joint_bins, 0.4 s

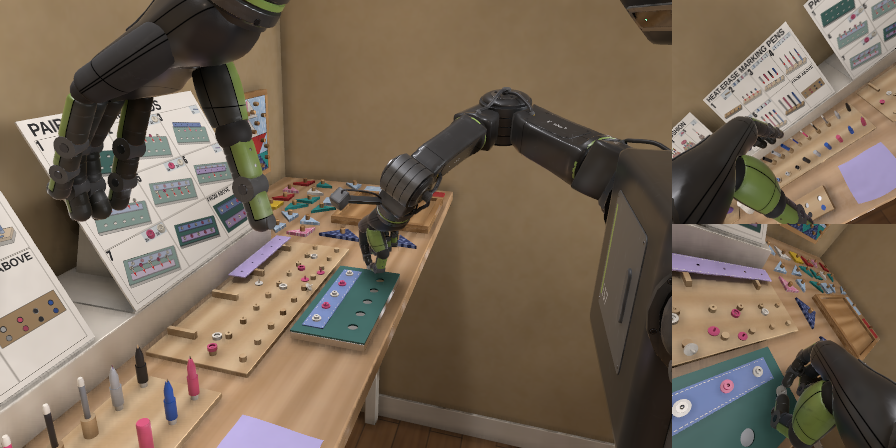R joints 108 51 -113 123 -115 98 -55, 440 -274 29, 0 0 -100, 56 -83 0, 3, tips 17 34 106, 19 58 108, 6 44 65, -10 42 59, -22 41 53. L joints -4 133 33 103 119 -69 35, 423 285 327, 0 0 -100, -100 0 0, 96, tips 15 12 123, 21 -106 124, 4 -106 125, -13 -107 122, -28 -104 102. Torso joints 332. Base. Camera 214 566 435, 31 -89 -34, -94 -33 0

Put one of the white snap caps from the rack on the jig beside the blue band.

125 128 126 142 124 130 137 1 128 128 128 128 128 128 128 128 128 128 128 128 128 128 128 128 128 128 128 128 128 128 255 128 128 128 128 128 128 128 128 128 128 128 128 128 128 128 127 128 128 128
